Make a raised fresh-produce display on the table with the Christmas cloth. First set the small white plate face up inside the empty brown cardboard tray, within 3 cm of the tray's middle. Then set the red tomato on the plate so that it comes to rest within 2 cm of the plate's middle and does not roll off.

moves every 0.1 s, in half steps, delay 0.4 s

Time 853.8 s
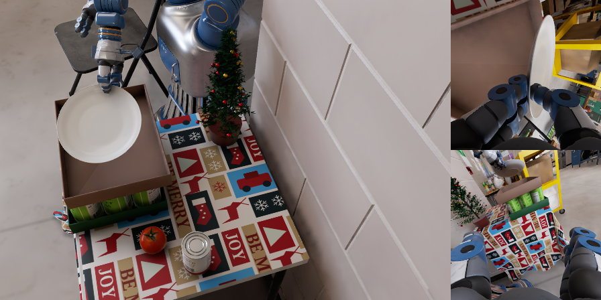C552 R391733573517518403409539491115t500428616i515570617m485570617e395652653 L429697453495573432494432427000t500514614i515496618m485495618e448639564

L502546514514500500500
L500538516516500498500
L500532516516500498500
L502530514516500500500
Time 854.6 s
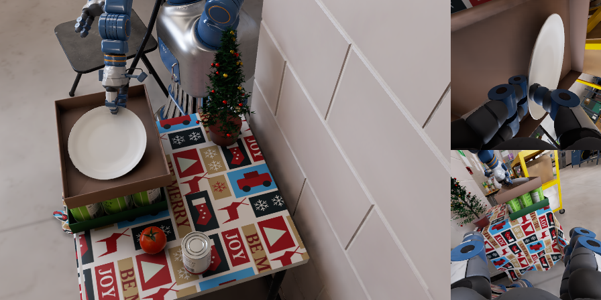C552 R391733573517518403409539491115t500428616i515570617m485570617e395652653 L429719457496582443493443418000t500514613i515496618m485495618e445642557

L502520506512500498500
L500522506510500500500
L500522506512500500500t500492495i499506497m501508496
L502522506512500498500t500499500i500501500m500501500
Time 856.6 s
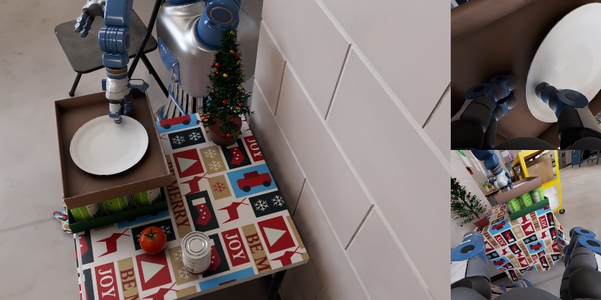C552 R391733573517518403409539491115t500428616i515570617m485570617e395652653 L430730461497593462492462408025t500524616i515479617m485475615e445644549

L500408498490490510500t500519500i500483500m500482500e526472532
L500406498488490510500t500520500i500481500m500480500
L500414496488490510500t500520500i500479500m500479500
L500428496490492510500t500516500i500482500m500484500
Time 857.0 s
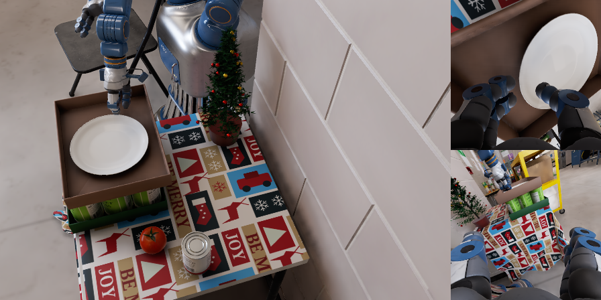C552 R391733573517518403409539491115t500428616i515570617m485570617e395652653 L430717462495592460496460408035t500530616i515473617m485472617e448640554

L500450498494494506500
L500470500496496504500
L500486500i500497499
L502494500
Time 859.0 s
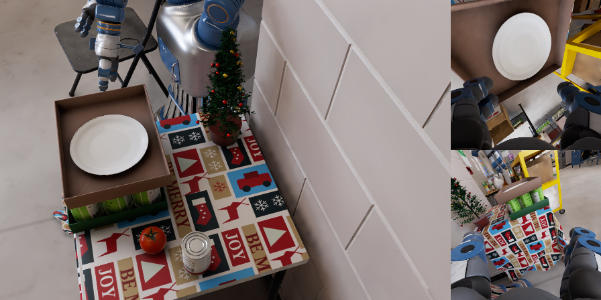C552 R391733573517518403409539491115t500428616i515570617m485570617e395652653 L426693457485584448517450415088t500556616i515445617m485446618e452635560

L480474454488484532500e492506482
L481470450488482534500e492508480
L487466446486478538500e492510478
L493464442486476540500e494510478
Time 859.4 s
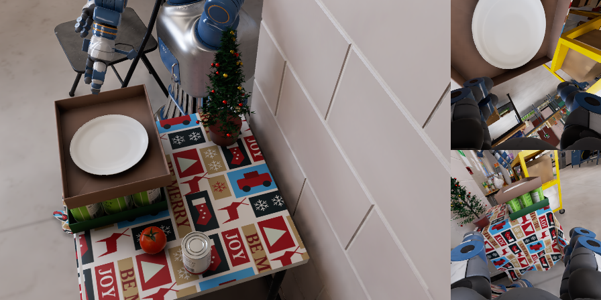C552 R391733573517518403409539491115t500428616i515570617m485570617e396652653 L421689450475577441532449420088t500556616i515445617m485446618e451637557

L499460440484476540500e494510474
L507458438484472540500e494512474
L515458436486470544500e494514472
L523458436486468546500e494514470
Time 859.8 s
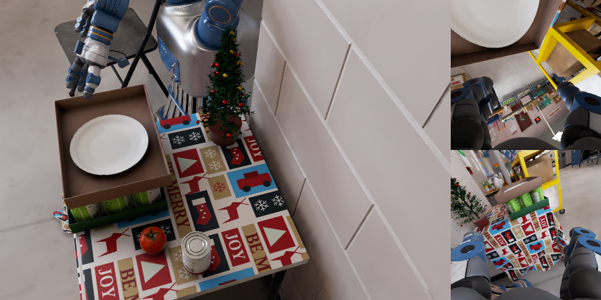C552 R391733573517518403409539491115t500428616i515570617m485570617e395652653 L417682438465561429559456433088t500556616i515445617m485446618e448640551

L535460436486466546500
L543462440486464546500
L553466441489462548500e492520468
L561474443489460550500e492520466
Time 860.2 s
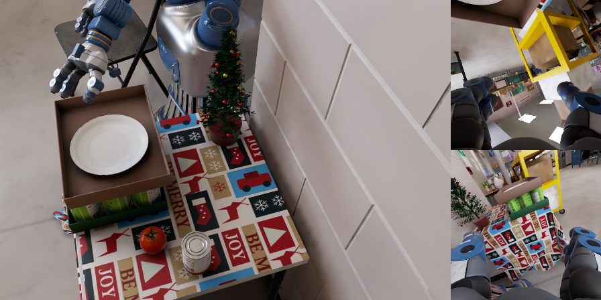C552 R391733573517518403409539491115t500428616i515570617m485570617e396652653 L418674425465544417581470450088t500556616i515445617m485446618e447642547

L571484447491460550500e494522464
L575492451493458552500e494524464
L580502457495458552500
L582514463499458554500
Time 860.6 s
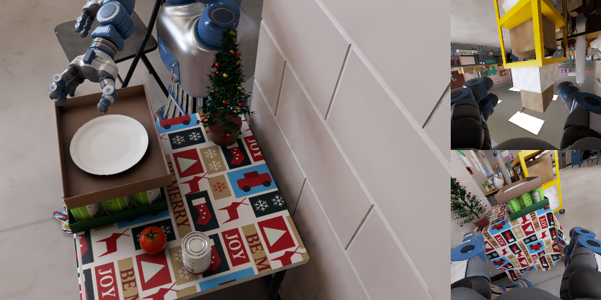C552 R391733573517518403409539491115t500428616i515570617m485570617e396652653 L428666412477525406597499476088t500556616i515445617m485446618e446645540

L582524469501460554500
L580534473501460556500e504522462
L574544477503462556500e502526462
L564554481507464556500e504526462
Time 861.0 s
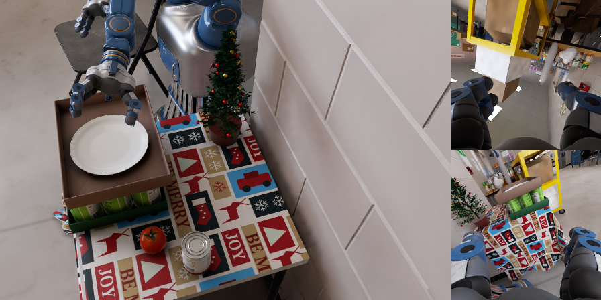C552 R391733573517518403409539491115t500428616i515570617m485570617e395652653 L444665401501515401593536506088t500556616i515445617m485446618e445649532

L556560485509466558500e508524464
L548566487509468560500e510522464
L538570490509470560500e512522464
L526570490511474560500e514520464
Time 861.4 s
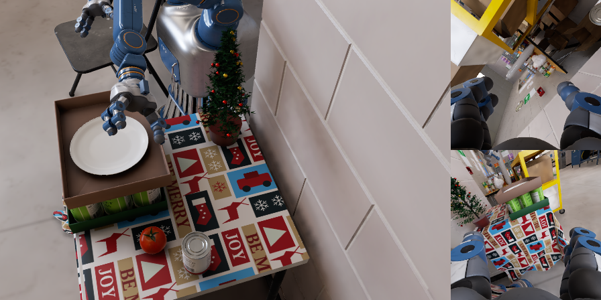C552 R391733573517518403409539491115t500428616i515570617m485570617e395652653 L461672394523522405565570531088t500556616i515445617m485446618e446654523

L516570490511478558500e514520464
L506566488511480558500e516520466
L496562488511482558500e518520468
L488556488509486558500e518520470
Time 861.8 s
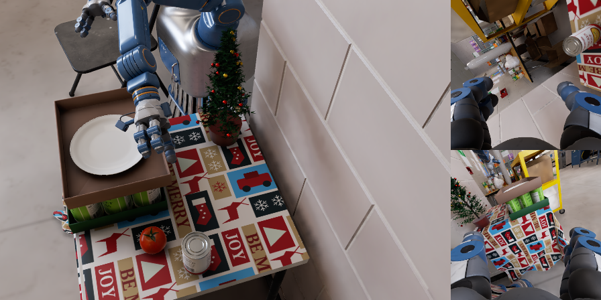C552 R391733573517518403409539491115t500428616i515570617m485570617e396652653 L472689391531543415513586549088t500556616i515445617m485446618e449661513

L482548486507490556500e518518470
L478540484507492554500e518518472
L474530482507494554500e520518472
L472524482505496552500e520518474
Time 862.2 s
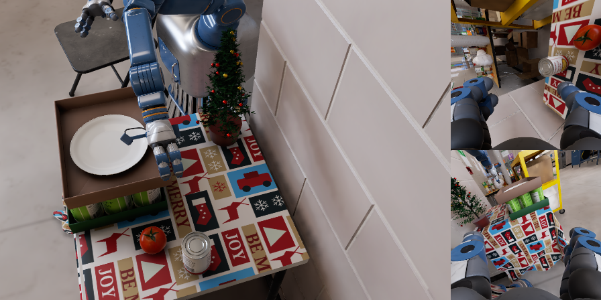C552 R391733573517518403409539491115t500428616i515570617m485570617e395652653 L473702389523559423474580554088t500556616i515445617m485446618e451664507

L470516484503498550500e520514476
L470508484503500548500e518516478
L474500482500502544500e518518478
L476496482498502542500e518516480
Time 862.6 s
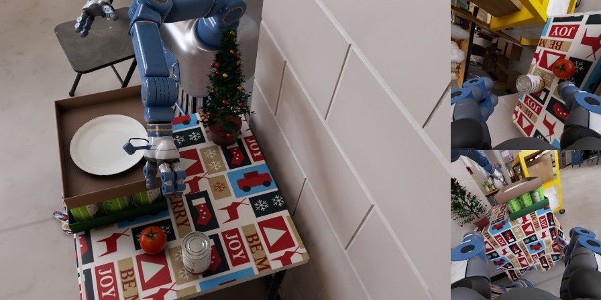C552 R391733573517518403409539491115t500428616i515570617m485570617e395652653 L469711385501568427440559554088t500556616i515445617m485446618e455669501

L478490484498502540500e518514482
L480486486498504536500e518512484
L484484488496504532500e516510484
L486484488496504530500e514510488
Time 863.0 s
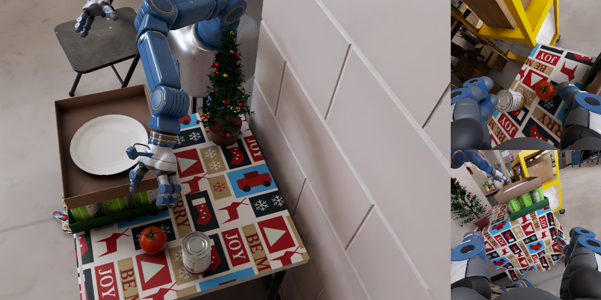C552 R391733573517518403409539491115t500428616i515570617m485570617e395652653 L462713382477566428423533555088t500556616i515445617m485446618e459672496

L490484490496502526500e512510488
L492484492496502524500e512506490
L494484494496504520500e510508492
L496484494496504516500e508508494
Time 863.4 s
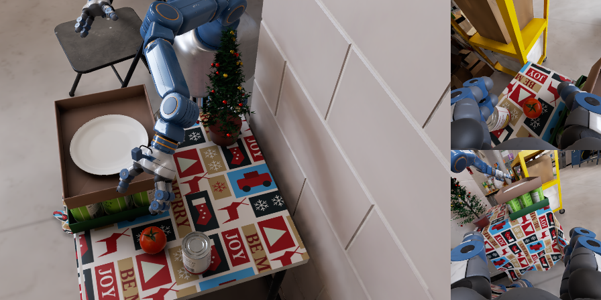C552 R391733573517518403409539491115t500428616i515570617m485570617e395652653 L458711378459556428418512556088t500556616i515445617m485446618e462675493

L498488496496502514500e506506494
L498490496498502512500e506504498
L500492498498500508500
hold
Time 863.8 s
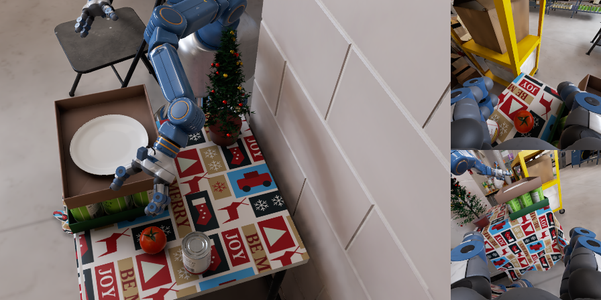C552 R391733573517518403409539491115t500428616i515570617m485570617e395652653 L455707376447544428419497558088t500556616i515445617m485446618e465677490

L500496500
L500498500
hold
hold
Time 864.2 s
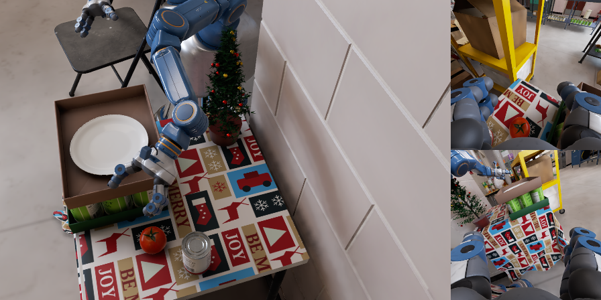C552 R391733573517518403409539491115t500428616i515570617m485570617e395652653 L455705375443539428419492559088t500556616i515445617m485446618e466678489

L502510502504502502500
L506522502508502502500
L512540502512502504500
L516558502516504506500
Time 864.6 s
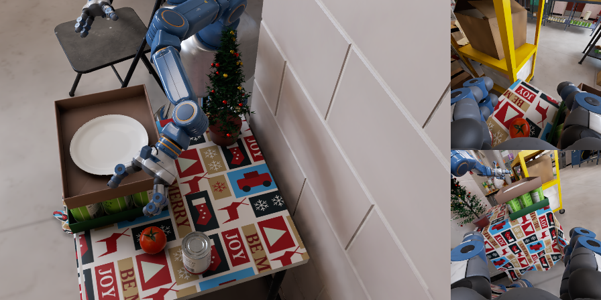C552 R391733573517518403409539491115t500428616i515570617m485570617e395652653 L455705375443539427419492559088t500556616i515445617m485446618e466678489

L518570502518504506500e524538480
L518578504516504504500e522542480
L516580504514504502500e522544482
L516578504510504502500e522540486
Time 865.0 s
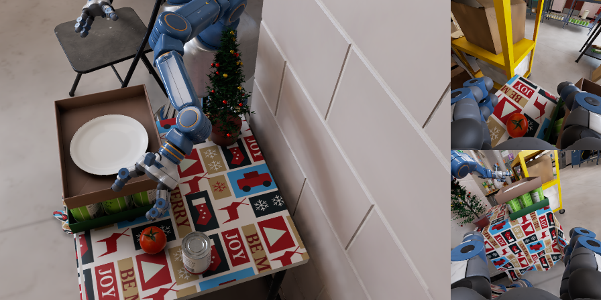C552 R391733573517518403409539491115t500428616i515570617m485570617e395652653 L457712376441543431421486559088t500556616i515445617m485446618e468679488

L514576504504502500500e512542490
L510572502498502498500
L504566502494502496500
L504560502490500494500
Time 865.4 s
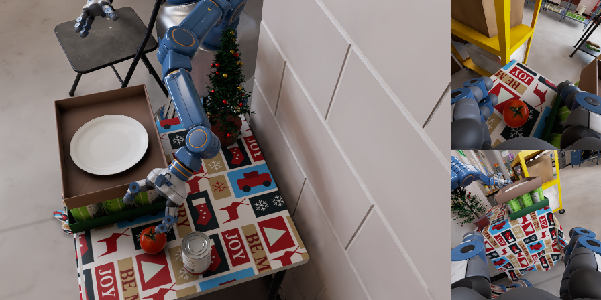C552 R391733573517518403409539491115t500428616i515570617m485570617e395652653 L460729376438549439423477560088t500556616i515445617m485446618e473688484

L502554502486500492500
L500548502484500492500t500498500i500503500m500502500
L500542502486500494500t500499500i500502500m500501500
L500536500488500494500t500497500i500504500m500503500
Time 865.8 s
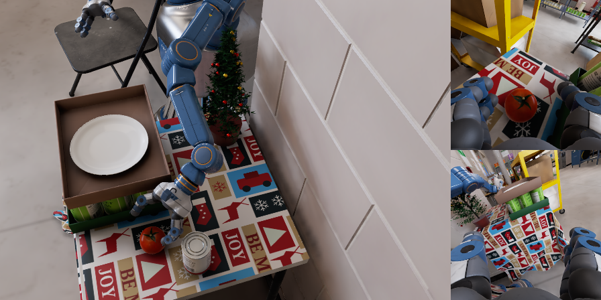C552 R391733573517518403409539491115t500428616i515570617m485570617e395652653 L462744377438549438423480561088t500556616i515445617m485446618e475697482

L500530500488500494500t500499500i500501500m500500499e502510500
L498526500488500494500t500498500i500503500m500502500e500506502
L500522500490498496500i500503500m500502500e500504502
L500518502494498496500t500496499i500506500m500506500e498506500
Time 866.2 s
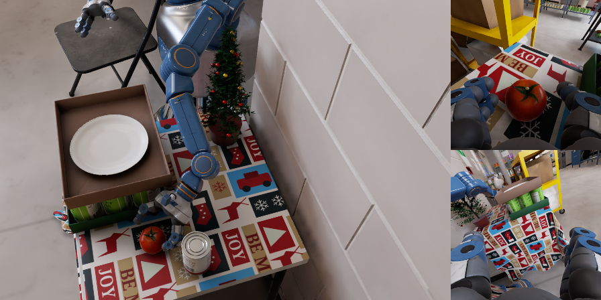C552 R391733573517518403409539491115t500428616i515570617m485570617e395652653 L462755377440545433423490563086t500555616i515447617m485447618e474702483

L500508502
Lt500496500i500506500m500505500
Lt500495500i500505500m500505500
Lt500494500i500505500m500505500
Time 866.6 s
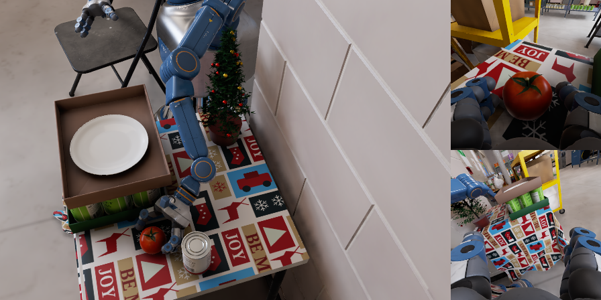C552 R391733573517518403409539491115t500428616i515570617m485570617e395652653 L462760377443541429422499563082t500554616i515449617m485449617e474705483

Li500505500m500505500
Lt500495500i500505500m500505500
Lt500495500i500505500m500505500
Lt500499500i500505500
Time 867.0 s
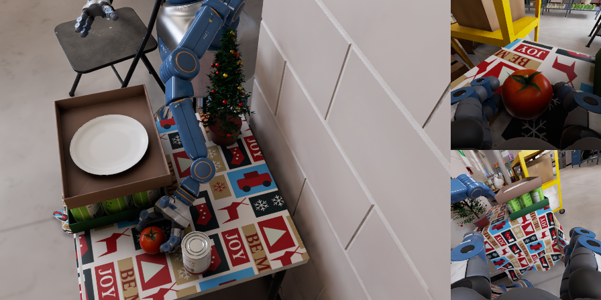C552 R391733573517518403409539491115t500428616i515570617m485570617e396652653 L462761377443541429422499563072t500549616i515455617m485454617e474705483

Lm500505500
Li500505500
L500498500t500499500i500505500m500505500
L500492500502502502500t500499500i500505500m500505500
L500484500506502504500t500499500i500505500m500505500
L502472500510500506500t500499500i500505500m500505500
L502462500514500506500t500499500i500506500m500505500
